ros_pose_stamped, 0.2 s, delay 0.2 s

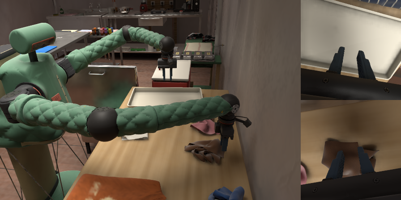R 1012 -270 57, 0 0 -100, -1 -100 0, 30. L 751 213 183, 0 0 -100, -100 0 0, 28. Base. Camera 799 -1164 746, -10 88 -46, 99 9 -4
right_pose: {position: {x: 1.0119, y: -0.2704, z: 0.0568}, orientation: {x: -1.000, y: 0.003, z: 0.000, w: 0.000}}
right_gripper: {position: 0.0296}
left_pose: {position: {x: 0.7511, y: 0.2130, z: 0.1827}, orientation: {x: 0.706, y: -0.708, z: 0.002, w: 0.000}}
left_gripper: {position: 0.0280}
base: {forward: 0.0000, left: 0.0000, turn_left: 0.000}

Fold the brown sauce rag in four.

right_pose: {position: {x: 1.0112, y: -0.2710, z: 0.0259}, orientation: {x: -1.000, y: 0.003, z: 0.000, w: 0.000}}
left_pose: {position: {x: 0.7509, y: 0.2129, z: 0.1828}, orientation: {x: 0.706, y: -0.708, z: 0.001, w: 0.000}}
